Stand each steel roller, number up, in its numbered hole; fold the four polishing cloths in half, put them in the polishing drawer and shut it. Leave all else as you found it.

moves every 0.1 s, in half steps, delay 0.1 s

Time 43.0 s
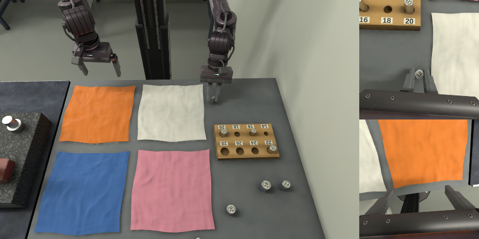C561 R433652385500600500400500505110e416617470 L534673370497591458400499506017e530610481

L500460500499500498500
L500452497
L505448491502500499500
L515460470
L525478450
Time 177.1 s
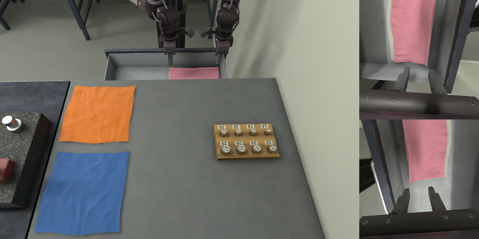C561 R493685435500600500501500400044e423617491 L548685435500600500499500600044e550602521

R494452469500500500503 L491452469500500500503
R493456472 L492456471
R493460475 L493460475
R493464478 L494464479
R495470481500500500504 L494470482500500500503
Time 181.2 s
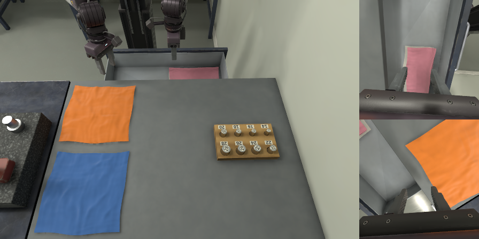C561 R431663399497599486450487415050e378618478 L497669427500600500499500600049e495607517

R459498448496568495500e509498475
R458498449496572495500e509498473
R457500452498576494500e510496474
R456498453497578492500e512496473
R457498455497580492500e511496471
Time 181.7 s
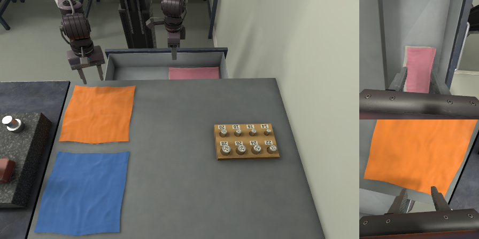C561 R420662384492599487406489467050e381618471 L497669427500600500499500600049e495607517

R457498458497582492500e511494471
R458496459495582491500
R462496464497580490500
R463498468498580491500
R467498470499576493500
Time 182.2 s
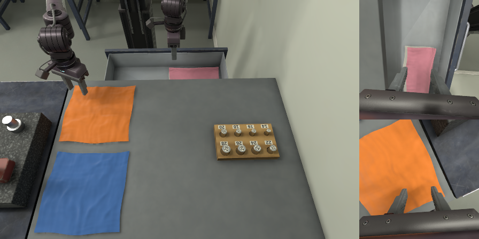C561 R408662372492599491410497544050e384616463 L497669427500600500499500600049e495607517

R469498473499574493500e511492476
R474498477499570493500e514494482
R476500483501564492500
R480500485501560492500
R485498487501554494500
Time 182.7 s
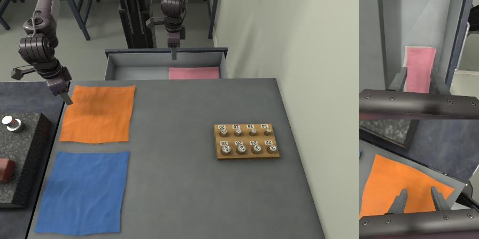C561 R400662365496600497457501590050e387614457 L497669427500600500499500600049e495607517

R489498489502546496500
R491500492502538496500
R493500495502532496500
R493500498502526496500
R494498499500516497500
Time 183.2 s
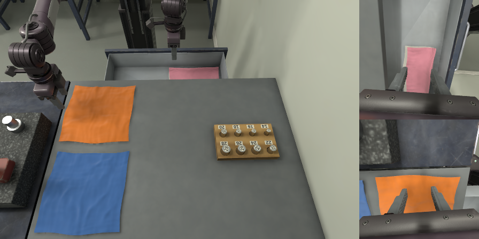C561 R398663362499600500492500600050e388612452 L497669427500600500499500600049e495607517

R498498501500508500500
hold
R498498501
hold
hold
R500498503 L494498492
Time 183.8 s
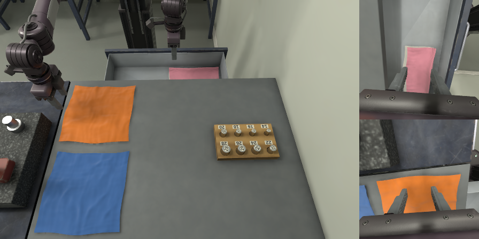C561 R397662362500600500501500600050e389612452 L497669427500600500499500600049e495607517

L485496481
L478494469
L471494457
L462494446
L456492438
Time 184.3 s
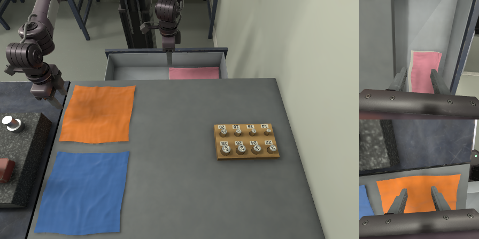C561 R397662362500600500501500600050e389612452 L491668418500600500499500600049e498611510

L451492431
L446492425500502500500
L445492424
L447490422
L448490424
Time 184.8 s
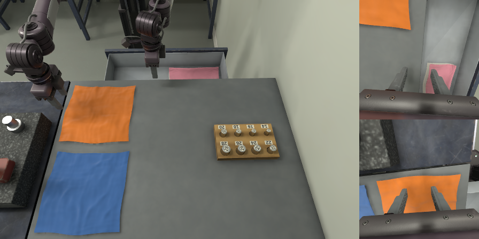C561 R397662362500600500501500600050e389612452 L477666398501600500500500600049e498618488

L446490425
L445490424
L448490424
L452492429498502501500
L454492435
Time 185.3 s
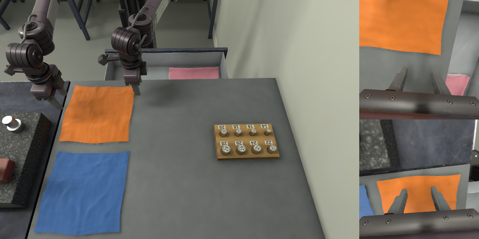C561 R397662362500600500501500600050e389612452 L464664378501600500500500600049e492617463

L460492445
L468492456
L477494467
L486496478
L493496491
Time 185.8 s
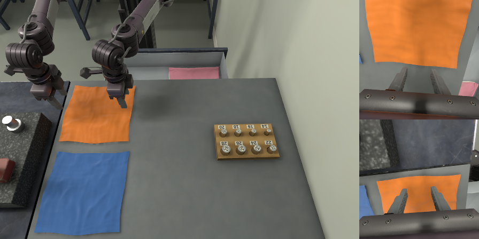C561 R397662362500600500501500600050e389612452 L453662362500600500501500600049e486612448

hold
hold
hold
hold
L501500502
L504502502
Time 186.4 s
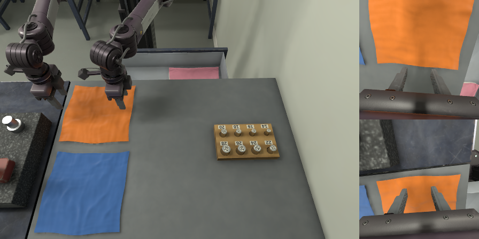C561 R397662362500600500501500600050e389612452 L452662361500600500501500600049e486611446

hold
hold
hold
R500510503 L500510503
R498524501 L500522503
